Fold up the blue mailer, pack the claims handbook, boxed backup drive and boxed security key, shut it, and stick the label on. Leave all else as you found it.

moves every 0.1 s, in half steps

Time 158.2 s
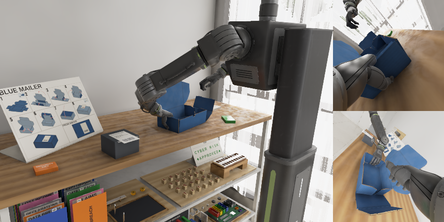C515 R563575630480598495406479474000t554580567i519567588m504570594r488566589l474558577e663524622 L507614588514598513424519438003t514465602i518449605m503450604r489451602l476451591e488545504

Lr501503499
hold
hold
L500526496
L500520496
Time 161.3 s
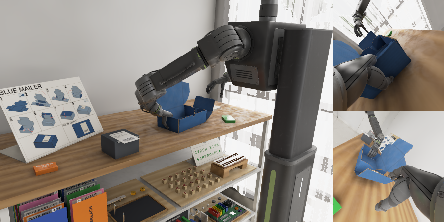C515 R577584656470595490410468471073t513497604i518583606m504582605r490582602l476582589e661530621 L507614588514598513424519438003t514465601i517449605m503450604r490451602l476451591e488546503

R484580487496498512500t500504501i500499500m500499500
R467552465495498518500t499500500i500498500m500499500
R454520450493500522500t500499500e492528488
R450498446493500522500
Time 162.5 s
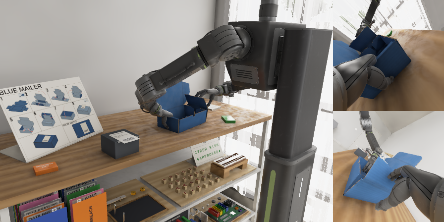C515 R555592635443578476428438470070t513498605i518581606m504581605r490582602l476582589e652548615 L507614588514598513424519438003t514465601i517449605m503450604r490451602l476451591e488545503

R452520456493488514500t500503500i500499500l500499501
R456530460496486508500t500509501i500496500m500498500r500496500l500497501
R463534469500486500500t500515501i500492501m500496500
R469530477506486488500t501517500i500491501m500495500r500496500l500497501
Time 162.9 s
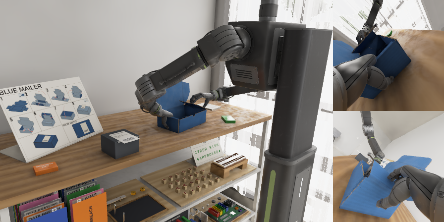C515 R547596628440574469434433466060t513505605i517577606m504579605r490578602l477577591e643553613 L507614588514598513424519438003t514465601i517449605m503450604r490451602l476451591e488546503

R477524483513488478500i500493500m500495500
R480518487517488471500t500504500i500497500r500495500l500498500
R484518489521488467500t500499500i500503500m500501500
R484516493521488467500t501500500m500501500
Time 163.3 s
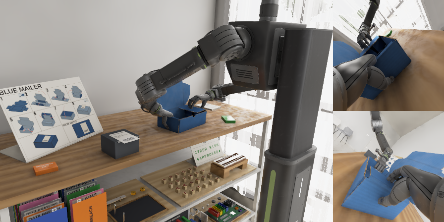C515 R545600626454584472428446456052t512508605i517572606m504574605r490574602l478572592e639550616 L507614588513598512424518438003t514465602i517449605m503450604r490451601l476451591e488545504

R486516495523488467500t501502500
R490516500523488467500t501505500i501499500m500498500r499498500l499501499
R492514502523488467500t501505500l499501499
R494514502525488467500r500499500l499501499
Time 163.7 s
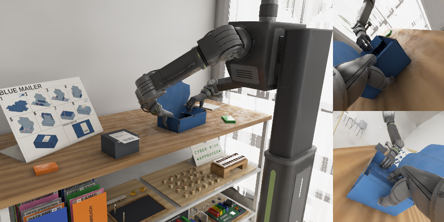C515 R544603626473594481423467445053t513509605i518574606m504574605r489572602l478570593e634545620 L507614588513598512424518438003t514465602i517449605m503450604r490451601l476451591e488545504

R494512502525490467500t500504499i500496499m500498500r500499500l499501499
R496512502525490467500r500498500l499501499
R498510504523490471500t499503499i500495499m500496500l499500498
R502510504519490477500t500505500i500495500m500495500l499498498
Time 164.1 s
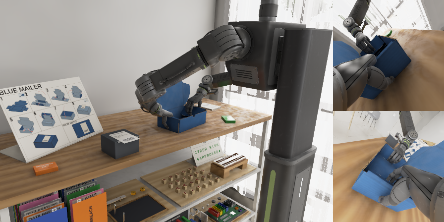C515 R544605627493600494423491437046t513513604i518570605m504572605r489570602l477568593e628541622 L507614588514598512424518438003t514465602i517449605m503450604r490451602l476451591e488545504

R506508504515492485500t500505500i500495500m500494500l500497498
R508508504510494488500t500505500i500495500m500495500r500499500l500497499
R508514504504494496500t500504500i500495500m500495500l500497500
R508518504496494502500t500504499i500495499m500495499l500497500
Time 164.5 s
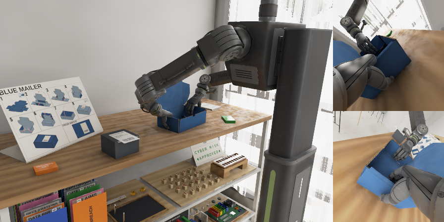C515 R545607628501600501426501433036t513518604i518566605m503568605r489569602l477565592e626539623 L507614588514598512424519438003t514465602i517449605m503450604r490451602l476451591e488545503

R506516502494496506500t500504499i500495499m500495499r500499500l500496500
Rt500504499i500495499m500495499e498502500
Ri500495500
R502502502t500501500m500496500r500499500l500499500
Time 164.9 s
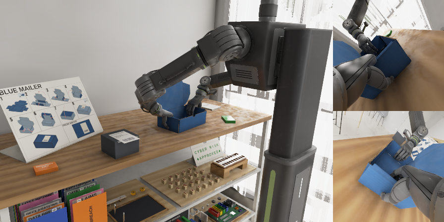C515 R545609628498600498427497432030t513522603i517564605m503565605r489569602l477561592e626540622 L507614588514598512424518438003t514465602i517449605m503450604r490451602l476451591e488545504

hold
hold
R500500500r500499500 L500500500500500500500
hold
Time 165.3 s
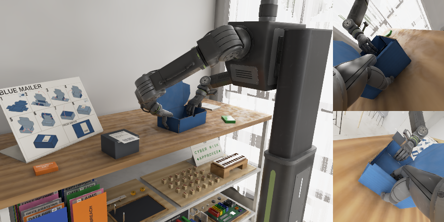C515 R545609628498600498427497432029t513522603i517563605m503565605r489568602l477561592e626540623 L507614588513598511424517438003t514465602i517449605m503450604r490451602l476451591e488545504

hold
Rt500504500i500495500m500496500r500499500l500498500
Rt500506499
R504504500498498504500t500507498i500494499m500495499r500499500l500498500 L500506494t502480490i500513495
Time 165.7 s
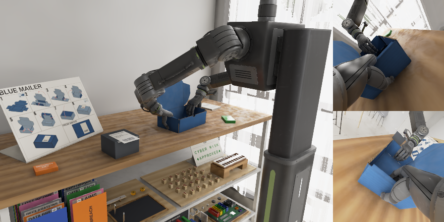C515 R545609628498600498427497432028t513522604i517562606m503563606r489567602l477559592e626540623 L507614588513599511424517438003t514465602i517449605m503450604r490451602l476451591e487545504

R510514502492496510500t500509498i500492499m500494499r500499500l500497500 L498516490504498496500t501483492i500512496m501505498r500502499l501500500
R512518504490496512500t501509498m500493499 L496522488504498494500t501485493i500510496
R510516502t501509498i500491499r500498500l500499500 L496522488t501486494m500504498
Rt501509498i500490498m501493498l501498500 L496522488t501487495i500509497r500501500
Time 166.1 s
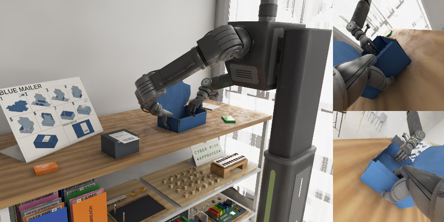C515 R546610629492599493429490431021t513527603i517561606m503561606r489566602l476559592e626542621 L507614588514598512424519438004t514466602i518449605m504450604r490451601l477450591e488545503

Rt501508498i500489498m501492498r500498500 Lt501488495i500508497l500499500
R502504500t501508498i500489497m501492498r500498500l501497500 Lt501488496m500503499
Rr500498500 Lt501489496
R502504500t500509497i500490497r500498500 Li499507498
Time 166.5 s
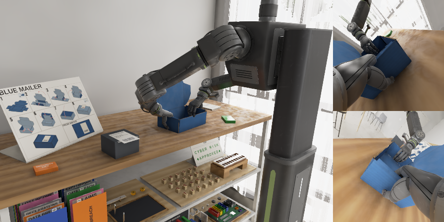C515 R547611629492599493429489431017t514529602i518558605m503559605r489563602l477558592e626542621 L507614588514598512424518438004t514466602i518449604m503450604r490451602l477449591e488546504

R502504500r500498500l500497500
Rt500508498r500498500 Lt500490496
hold
R502502498500500500500
Rt500507498m500494498r500498500l501496499
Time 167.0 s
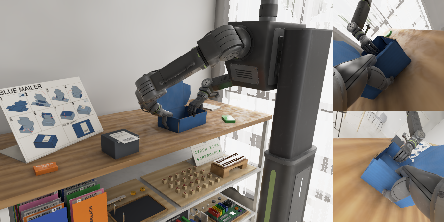C515 R547611629492599493429489431015t513530602i518557605m503558605r490561602l477557592e626542621 L507614588514598512424518438004t514466602i517449605m503450604r490451602l476449591e488546504

hold
Rt501510496i500488497m500492497r500498500
Rt502518492i499484495m501490497r500497499
Rt502519492i499483495r500497499
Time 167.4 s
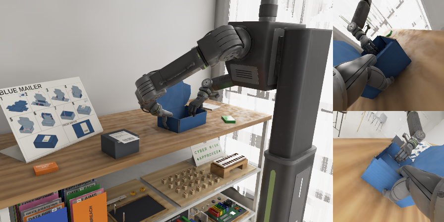C515 R547611629492599493429489431012t514532602i517556605m503557605r490558601l477556591e626542621 L507614588514598512424518438004t514466602i517449605m503450604r490451602l476449591e488546503

Rt502520492m501490497r500497500
Rt502520491i500484494m500490496
Rt502521490i500482494m500489496r500497500l501496500
R498502498t502522490r500496499
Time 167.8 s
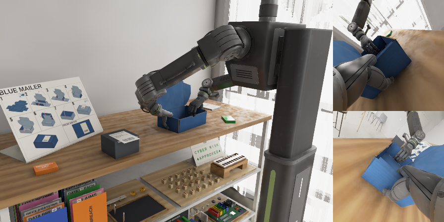C515 R547611629492599493429490431009t514533602i518554605m503555605r489556602l477556592e626542621 L507614588514598512424519438004t514466602i517449605m503450604r490451602l476449591e488546503

Rt503522489i499481493m500489496
Rt503524488m500489496r500496499l500496499
Rt503524487i499481492m501489495l500495499
hold
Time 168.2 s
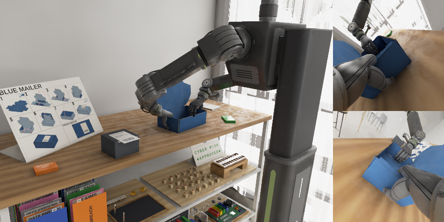C515 R547611629492599493429490430005t513534601i515552604m503553605r489554601l476554592e626542621 L507614588514598512424519438004t514466602i517449605m503450604r490451602l476449591e488546503

hold
hold
R496506496492502508500
R496512494488502512500t503523488i503483493m500491496r501497500l502495499
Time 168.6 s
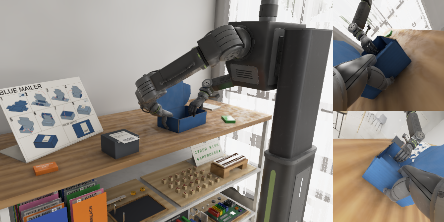C515 R547611629491599491429487431005t513534601i514551604m504552604r489554601l476554592e626543621 L507614588514598512424519438004t514466602i517449605m503450604r490451602l476449591e488546503

R496520494488502512500
R496524494t503522489m500492497
R496530494i500485494r500497499
R498536494t504526486l501499500
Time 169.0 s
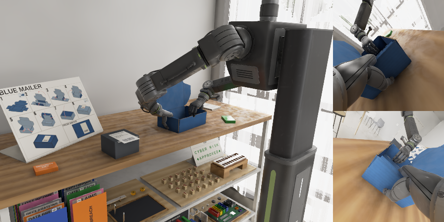C515 R547612629486598488430482431004t513533602i516548604m504550604r490551601l477553591e625545620 L507614588514598512424519438004t513466602i517449605m503450604r490451602l476449591e488546504

R498542494496504500500
R498546494
hold
R498542494
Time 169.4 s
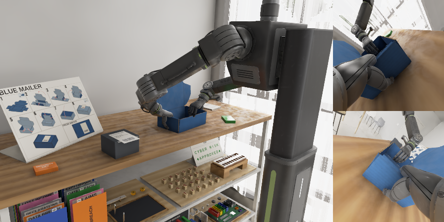C515 R547613629485598490430483430003t513532602i516548604m504549603r490551601l476554592e625545619 L507614588514598512424518438004t513466602i517449605m503450604r490451602l476448591e488546504

hold
hold
hold
R498520494494504496500 L498510494500500500500
R498506496494504494500 L502502498
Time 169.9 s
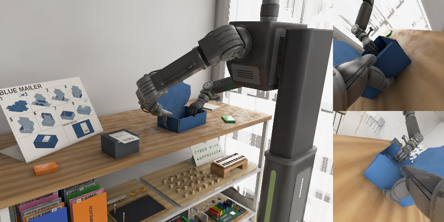C515 R547614629486599490430483430004t513532602i516548604m504549603r490551601l476554592e625546619 L507614588514598511424518437004t513466602i517449605m503450604r490451602l476449591e488546504

R496498496496504494500 L504496500498498502500
R496492494498504494500t504525487i501489495l501499500 L504490500498498504500
R496490494500502496500t503523489i501490496m500496498r500499500 L504488500
R498490494500502496500t502517493i501493497m500497499 L504488500498500504500t501492497i500505498m500502499
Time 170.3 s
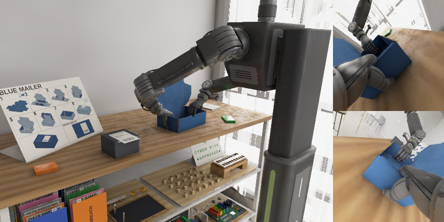C515 R546613629490599491429486431004t513532602i517548604m503549604r490551601l477553591e626544620 L507613588511599509424515436005t513467602i517449605m503450604r490451602l477449591e487544503

R500490494500502496500t501506498i500497499m500499499r500499500 L506490500498500504500t500497499i500501500m500501500r500501500
R500490494502502496500t500499500i499500500m500500499r500500499 L506492500498500504500t500500499i500499500m500499500r500499500l500499500
R498490494502500496500i499501500m500501500r500501500l500502500 L506492500498500504500t499500500i500498500m500498500r500498500l500498500
R498488496504500496500i499500500r500501500l500501500 L504490500498500504500i500499500m500499500r500499500l500499500
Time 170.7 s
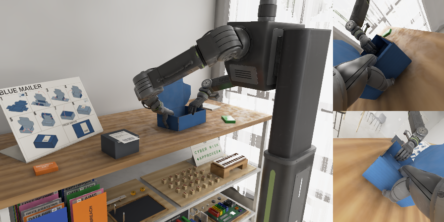C515 R547611629492599492428489431008t513529603i516549604m503550603r490551601l477553591e627543621 L508612588509599508424512436008t514469603i517448605m503449605r490450602l477448591e486543504

R498472496504504496500t500501499i499501500r500502500l500502500e506478512 L502472500496492506500t500499500i500499500m500499500r500499500l500499500
R500450498504510496500t500499499i499503500m500503500r500504500l500504500 L500450498496480504500t500500499i500497500m500497500r500497500l500497500
R500428498502514498500t500491501i500510501m500509501r500509501l500509500 L502426498496470504500t500509500i500491500m500491500r500489500l500491500e469448479
R502416496502516498500t500494501i501506501m500505501r500504501l500504500 L504416496498466502500t500505500i500498500m500496500r500495500l500495500e469444477
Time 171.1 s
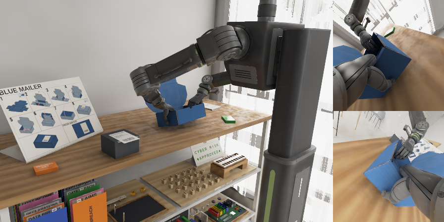C515 R546604629494600495425492434014t512526603i515553604m503553604r490555601l477558592e630538624 L507605589506600506430508429014t513472603i517445605m503446605r490446602l477444591e483537502

R502418496502516498500t500490502i502509501m500508501r500507501l500507500 L504418498498466502500t500511501i500494500m500493500r500492500l500492500
R502428496502514496500t500493501i502506501m500506501r500505500 L502430498498470502500t500508501i500495500m500494500r500494500l500494500
R500456498500510498500m500506500r500505500 L502454498
R500478500m500503500l500502500 Lt499504501m500497501l500497500
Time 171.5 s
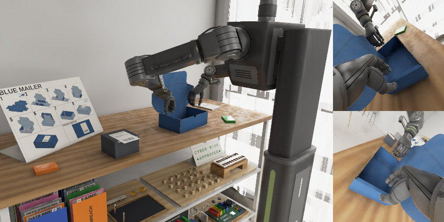C515 R546592629496600497420495441032t512517604i517562606m503562605r490562602l477564592e635532626 L508592588503600506444506418032t513482604i517438605m503438605r490437602l476436591e478529498

Ri500501500
L502498500
hold
hold
L502500498500498500500
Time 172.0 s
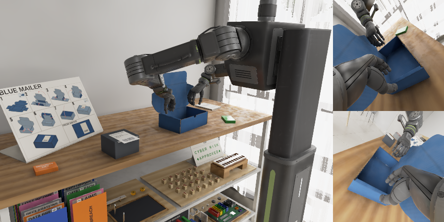C515 R546591629495600496419494441034t512516604i517563606m503563605r490563602l477565592e635532626 L508591588503600505444506417035t512484605i517437605m503437606r490436602l476435591e478529498

R502498496
R504498496
R504498496
hold
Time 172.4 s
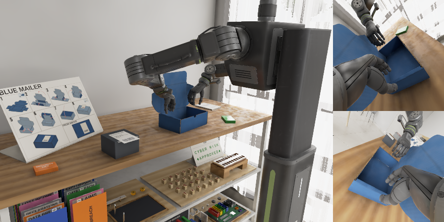C515 R547591629495600496419494441034t512516604i517563606m503563605r490563602l477565592e636532626 L508591588503600505445506417035t512484605i517437605m503437606r490436602l476435591e478529498

hold
R513458482496512508500
R527418465491524518500
R544396444487532526500e612460496
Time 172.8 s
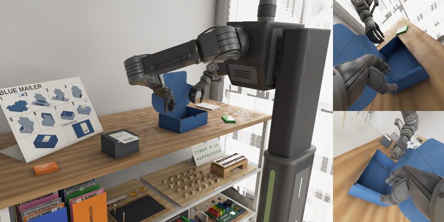C515 R548585627491599495416490447034t512516604i517563606m503563605r490563602l477565592e641530627 L507592589503600505445506417035t512484605i517437605m503437606r490436602l476435591e478529498

R557402428485532527500e619456489
R559420422485530525500
R553438426487526522500
R534462447489518514500
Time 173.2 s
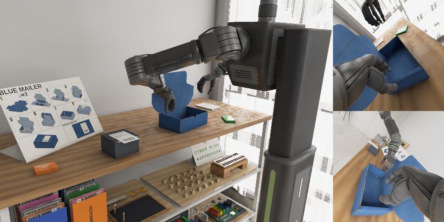C515 R557570614475596492411473464034t512516604i517563606m503563605r490563602l477565592e661523624 L508591588503600505445506417035t512484605i517437605m503437606r490436602l476435591e478529498

R517482473494508508500
hold
hold
hold
